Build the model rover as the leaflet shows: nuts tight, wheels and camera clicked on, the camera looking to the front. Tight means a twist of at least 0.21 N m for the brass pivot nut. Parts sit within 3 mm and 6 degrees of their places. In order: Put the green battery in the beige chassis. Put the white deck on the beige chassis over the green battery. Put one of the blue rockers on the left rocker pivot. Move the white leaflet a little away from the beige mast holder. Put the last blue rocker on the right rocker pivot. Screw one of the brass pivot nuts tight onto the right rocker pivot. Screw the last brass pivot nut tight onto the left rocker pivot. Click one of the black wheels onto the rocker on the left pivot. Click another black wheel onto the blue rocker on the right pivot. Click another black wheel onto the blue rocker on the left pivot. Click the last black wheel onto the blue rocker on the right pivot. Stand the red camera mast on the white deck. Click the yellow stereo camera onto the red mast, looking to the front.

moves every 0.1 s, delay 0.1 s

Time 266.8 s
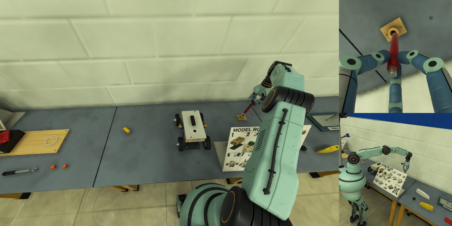C551 R649647385500600498445502583010t500483646i510506646m490506646e602571314

R443488483492504501500
R439488480493503501500
R438485479494502501500i490494494m510492494
R439483479495502500500
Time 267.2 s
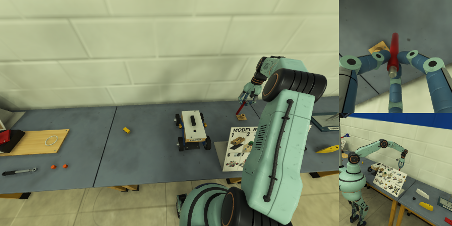C551 R622640377498599487450510586010t500483646i510506646m490506646e586548309

R441481478497502499500
R441480476498502499500
R442480473499501498500
R443481471
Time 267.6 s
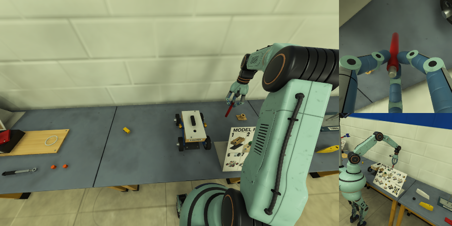C551 R596632367500599484452514587010t500483646i510506646m490506647e571531300

R443481469501499499500
R445481468502499499500
R445480467503498499500
R446481468505497500500
